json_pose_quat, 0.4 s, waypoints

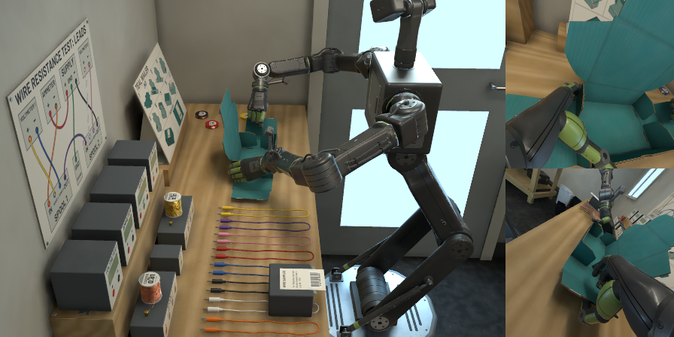R 461 -307 48, 1 15 -99, 8 99 15, 29, tips 16 16 107, 16 78 107, 6 44 74, -10 40 66, -22 39 60. L 487 -24 43, -8 -82 -56, -98 -5 22, 96, tips 27 37 107, 22 -129 109, 4 -127 111, -12 -121 112, -28 -118 91. Base. Camera 449 1630 1051, 2 -85 -53, -100 -2 0
{"right": {"position": [0.461, -0.307, 0.048], "rotation": [0.001, 0.038, 0.997, 0.073], "gripper": 0.029, "thumb": [0.016, 0.016, 0.107], "index": [0.016, 0.078, 0.107], "middle": [0.006, 0.044, 0.074], "ring": [-0.010, 0.040, 0.066], "little": [-0.022, 0.039, 0.060]}, "left": {"position": [0.487, -0.024, 0.043], "rotation": [0.386, 0.673, -0.573, 0.266], "gripper": 0.096, "thumb": [0.027, 0.037, 0.107], "index": [0.022, -0.129, 0.109], "middle": [0.004, -0.127, 0.111], "ring": [-0.012, -0.121, 0.112], "little": [-0.028, -0.118, 0.091]}, "base": [0.000, 0.000, 0.000]}

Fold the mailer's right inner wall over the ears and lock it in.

{"right": {"position": [0.465, -0.279, 0.080], "rotation": [0.003, 0.038, 0.992, 0.119], "thumb": [0.017, 0.016, 0.107], "index": [0.016, 0.077, 0.107], "middle": [0.006, 0.043, 0.074], "ring": [-0.010, 0.041, 0.066], "little": [-0.021, 0.040, 0.060]}, "left": {"position": [0.486, -0.025, 0.030], "rotation": [0.378, 0.672, -0.577, 0.271], "thumb": [0.015, 0.033, 0.109], "index": [0.021, -0.126, 0.111], "middle": [0.004, -0.126, 0.112], "little": [-0.029, -0.118, 0.091]}}
